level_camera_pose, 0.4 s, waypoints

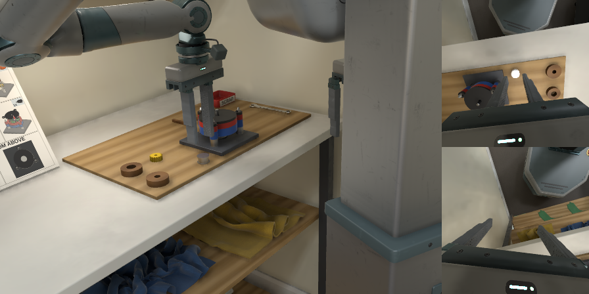R 303 454 1157, 0 100 0, -91 0 -41, 128. L -72 410 1048, 0 100 0, -66 1 -75, 41. Base. Camera 486, -3 39 92, 100 7 0
R576614539500600500409500459128 L482602512500600500434501425041 B500500500

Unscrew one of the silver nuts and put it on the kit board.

R576613539500600500409500459128 L482597512500600500434500425041
